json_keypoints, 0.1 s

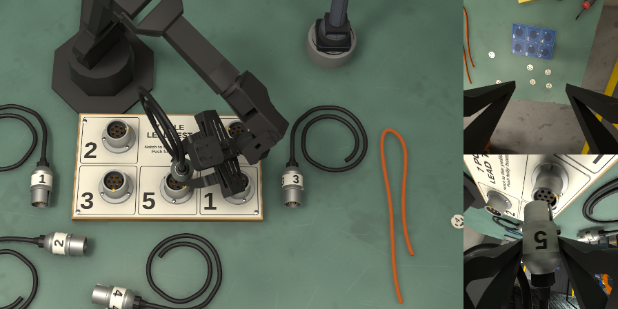R 333 -304 135, 10 -77 -63, 89 35 -28, 40. L 397 469 283, -2 -5 -100, -3 100 -5, 66. Camera 842 -258 1405, -39 3 -92, 1 100 3
{"right": {"points": [321.0, -211.7, 210.8, 306.1, -314.3, 143.3, 359.6, -293.4, 126.3]}, "left": {"points": [399.5, 474.3, 402.5, 395.9, 511.6, 280.6, 398.5, 425.8, 284.6]}}

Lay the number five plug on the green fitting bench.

{"right": {"points": [329.8, -201.5, 216.1, 320.3, -305.2, 150.3, 363.0, -279.1, 126.4]}, "left": {"points": [399.5, 474.2, 402.5, 395.8, 511.7, 280.7, 398.3, 425.8, 284.6]}}
